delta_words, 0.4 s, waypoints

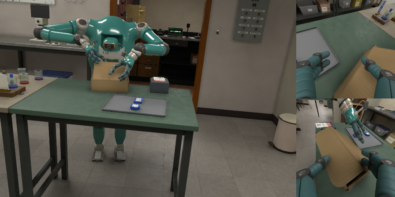R -285 344 1743, 74 50 -45, -41 -19 -89, 78, tips 0 -48 145, 12 47 147, -12 47 147. L -169 391 1571, -57 67 -47, -71 -12 69, 78, tips 0 48 145, 12 -47 146, -12 -47 147. Base. Camera 1334, 2 32 95, 100 -7 0

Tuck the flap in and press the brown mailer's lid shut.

R right 0 tipaway 0 close 1t500500501i500500500m500500500 L left 30 down 47 near 45 tipnear 3 cw 8 tipright 10 open 1t500500500i500500500m500500500 B500500500
